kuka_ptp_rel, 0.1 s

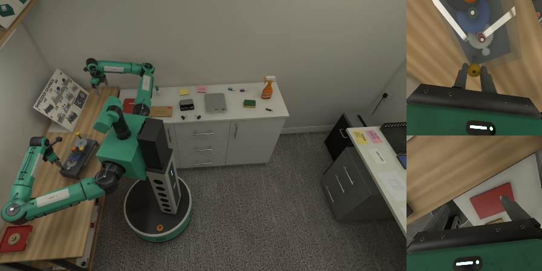R joints 115 79 -90 111 -77 111 -141, 457 -463 214, 1 0 -100, -8 -100 0, 110. L joints 100 42 -85 118 102 -96 -45, 481 143 140, 0 -1 -100, -84 54 -1, 26. Torso joints 517. Base. Camera -552 720 1406, 13 -60 -79, -98 -20 0

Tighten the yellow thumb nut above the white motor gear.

L: PTP_REL {A1 -0.89, A2 -0.10, A3 1.00, A4 -0.15, A5 -0.38, A6 -0.75, A7 -11.52}
L: GRIP(0.0)
